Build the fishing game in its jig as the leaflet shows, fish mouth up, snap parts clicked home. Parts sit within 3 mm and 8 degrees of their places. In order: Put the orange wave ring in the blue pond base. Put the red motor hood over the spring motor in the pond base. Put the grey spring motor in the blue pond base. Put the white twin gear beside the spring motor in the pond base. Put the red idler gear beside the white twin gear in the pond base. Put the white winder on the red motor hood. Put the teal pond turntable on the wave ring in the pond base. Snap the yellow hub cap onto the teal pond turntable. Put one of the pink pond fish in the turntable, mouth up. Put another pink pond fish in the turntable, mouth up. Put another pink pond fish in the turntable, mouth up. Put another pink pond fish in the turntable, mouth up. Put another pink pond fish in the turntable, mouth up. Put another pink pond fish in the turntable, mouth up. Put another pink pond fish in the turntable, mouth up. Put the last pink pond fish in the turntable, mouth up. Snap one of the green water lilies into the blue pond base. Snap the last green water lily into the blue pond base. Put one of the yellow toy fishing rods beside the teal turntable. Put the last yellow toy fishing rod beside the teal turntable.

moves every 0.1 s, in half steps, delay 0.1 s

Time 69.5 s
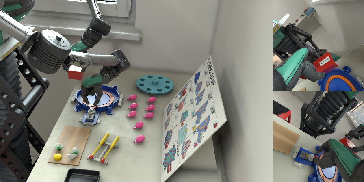C530 R466676523500600503403499524008t516531624i515565625m507544566r490541558l478541553e445596459 L445658557499600498599501490047t515485624i524423625m506423626r490457556l478458551e445588627

R460458398499456501500i500504500m500501506r500500502l501499504 L500498497
R458460394499452501500r500500502 L503490491
R457462393499452501500r500500502l500501503 L508484483
R455466391499452501500r500500502 L521486456
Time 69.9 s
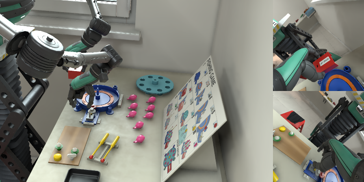C530 R460668506500600503400500500023t515520624i515574625m507544573r490541562l479538557e444590441 L445658557499600498599501490047t515485624i524423625m506423626r490457556l478458551e445588626

R454470390499452501500m500500501r500500502 L533496426
R455472389499452501500r500500502l500500501 L543508405499500499500e550526415
R455474389499452501500 L547518398
R460480396499456501500r500499501 L546526396
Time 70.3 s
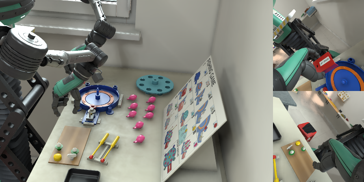C530 R449661481499600503407501462024t514520624i515574625m507544574r490541565l479539559e437582425 L452657543499600498599501490047t515485624i524423625m506423626r490457556l478458551e453592615

R464484408499460501500 L544532401499502496500
R473492434497470500500r500500501 L542538409
R483500461499482501500 L536540421
R493504482499492501500 L524534447
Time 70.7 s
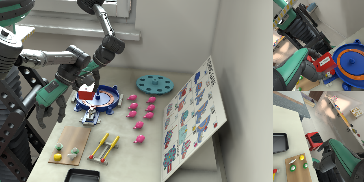C530 R442658463499600502420500440024t514520624i515574625m507544574r490540566l478539560e428576412 L460662524500600498599500489047t515485624i524423625m506423626r490457556l478458551e460597593

R499504493 L513526473
L506516491
L501508499497500500500
hold
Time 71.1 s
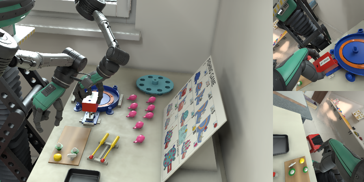C530 R441659459498600502424500435024t514520624i515574625m507544574r490540566l478539560e426576411 L464669514500600498599499489047t515485624i524423625m506423626r490457556l478458551e460599583

L500500500499500499500
hold
hold
L499524501504502501500
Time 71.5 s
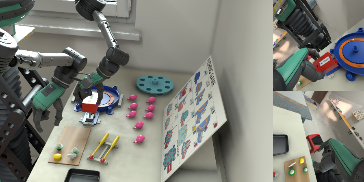C530 R441659459498600502424500436024t514520624i515574625m507544574r490540566l478539560e426576411 L465669514501600496599499489047t515485624i524423625m506423626r490457556l478458551e460599583

L497546500507502504500
L497546500506502503500
L499530499
L500518500
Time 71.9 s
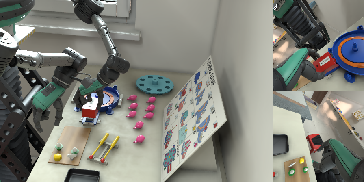C530 R441659459498600502424500436024t514520624i515574625m507544574r490540566l478539560e426576411 L464676514499600500599501488047t515485624i524423625m506423626r490457556l478458551e459602579

L497510500
L501508501
L504508499
L504508499
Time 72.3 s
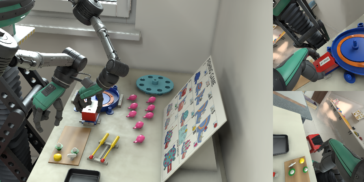C530 R441659459498600502424500436024t514520624i515574625m507544574r490540566l478539560e426576411 L464680514499600500599501487047t515485624i524423625m506423626r490457556l478458551e458602578

L504506499
L501504499
L497502497
R500500500500498500500 L494502497
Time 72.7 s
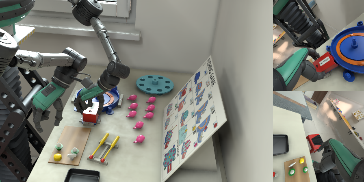C530 R441659459498600502424500436024t514520624i515574625m507544574r490540566l478539560e426576411 L465681514499600500599501487047t515484624i524423625m506423626r490457556l478458551e458603577

L492502500
hold
L497500506i498511499m500511497
R499498501 L501500504
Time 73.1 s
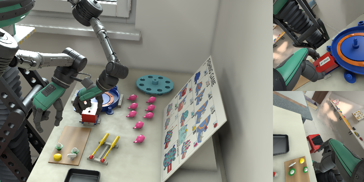C530 R441659459498600502424500435024t514520624i515574625m507544574r490540566l478539560e426576411 L464681514499600500599501487047t515485624i524423625m506423626r490457556l478458551e457603577

L503500503
L503502500
L501504499
hold
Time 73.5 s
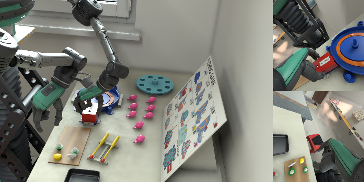C530 R441659459498600502424500435024t514520624i515574625m507544574r490540566l478539560e426576411 L464681514499600500599501487047t515485624i523423625m506423625r490457556l478458551e457603577

hold
L500508500t502472493i499514497m500513496
L500514500t504456485i498522495m500521493l500500501e501498493
L500518500t505449479i498526493m499525491
L500524500t505448477i498528492m499526490
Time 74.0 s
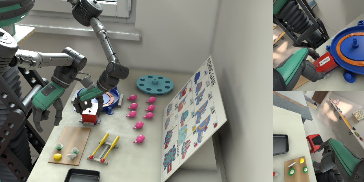C530 R441658460498600502424500435024t514520624i515574625m507544574r490540566l478539560e426576411 L464682514499600500599501488046t516484624i523423625m507424625r490457556l478458551e458603577

L501528501l501500500
L500532503
L500532503
L500528503
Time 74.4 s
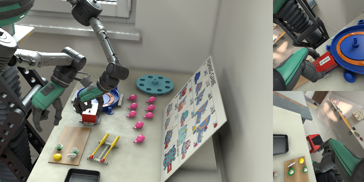C530 R440658460499600502424500435024t514520624i515574625m507544574r490540566l478539560e426575411 L464682514499600500599501488045t517483624i525424625m508424624r490457556l478458551e458603576

L501518501
L501508501
L501500501
L501496501
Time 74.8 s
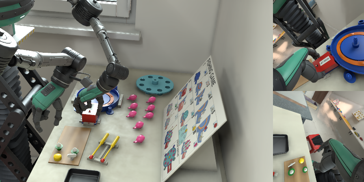C530 R441659460498600502424500435024t514520624i515574625m507544574r490540566l478539560e426576411 L464682514499600500599501488045t517484624i525424625m508424624r490457556l478458551e458603576

L501492501
hold
L500494500
L500496500
